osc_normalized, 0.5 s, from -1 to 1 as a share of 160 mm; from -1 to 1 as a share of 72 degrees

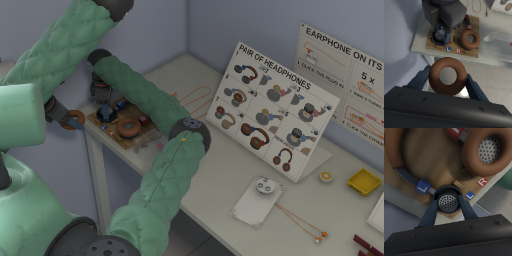R 738 406 36, 0 0 -100, -79 -62 0, 50. L 575 398 112, 55 -14 -82, -24 -97 0, 79. Camera -327 -737 1324, 60 44 -67, 59 -81 1

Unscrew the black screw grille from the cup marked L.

[0.001, 0.001, -0.003, 0.002, 0.001, 0.818, 0.27, 0.000, 0.001, 0.000, 0.000, 0.000, 0.000, -0.27]
